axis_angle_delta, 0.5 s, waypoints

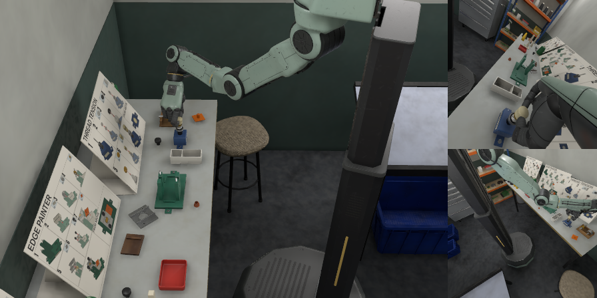R 604 -164 99, -1 -1 -100, -13 99 -1, 10, tips 22 35 129, 24 75 131, 8 54 76, -14 51 67. Base. Camera -103 1222 1313, 26 -70 -66, -94 -34 -1

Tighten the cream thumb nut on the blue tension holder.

position: -0.1 -0.4 0.1; rotation: 0.01 0.00 -1.00 49.7; gripper: 0.0; thumb: 0.1 0.5 -0.2; index: 0.1 -0.6 -0.2; middle: 0.0 -0.1 0.1; ring: 0.0 0.0 0.0
base: 0.0 0.0 0.0
